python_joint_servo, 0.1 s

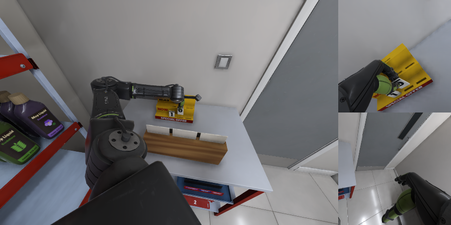R joints 145 51 -94 100 -77 98 -131, 406 -228 500, 0 0 -100, 100 0 0, 96, tips 15 -12 123, 21 106 124, 4 106 125, -13 107 122, -28 104 102. L joints 59 87 -70 113 40 -71 83, 441 509 120, 8 9 -99, -69 -71 -12, 0, tips 15 -39 125, 24 -53 125, 6 -55 125, -10 -43 56, -22 -42 51. Torso joints 452. Base. Head 57 41. Camera 68 72 579, 41 63 -66, 84 -55 0
right.servo_j([2.538, 0.883, -1.646, 1.738, -1.340, 1.708, -2.278])
right.gripper.move(0.096)
right.move_thumb(0.015, -0.012, 0.123)
right.move_index(0.021, 0.106, 0.124)
right.move_middle(0.004, 0.106, 0.125)
right.move_ring(-0.013, 0.107, 0.122)
right.move_little(-0.028, 0.104, 0.102)
left.servo_j([1.035, 1.524, -1.216, 1.975, 0.702, -1.242, 1.454])
left.gripper.move(0.000)
left.move_thumb(0.015, -0.039, 0.125)
left.move_index(0.024, -0.053, 0.125)
left.move_middle(0.006, -0.055, 0.125)
left.move_ring(-0.010, -0.043, 0.056)
left.move_little(-0.022, -0.042, 0.051)
torso.move(0.452)
base.move(0.000, 0.000, 0.000)
head.move(0.991, 0.719)

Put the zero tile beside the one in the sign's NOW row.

left.servo_j([1.027, 1.523, -1.220, 1.972, 0.695, -1.234, 1.458])
left.move_thumb(0.016, -0.050, 0.121)
left.move_index(0.023, -0.048, 0.123)
left.move_middle(0.006, -0.050, 0.123)
left.move_ring(-0.010, -0.042, 0.056)
left.move_little(-0.022, -0.042, 0.050)
head.move(0.989, 0.719)
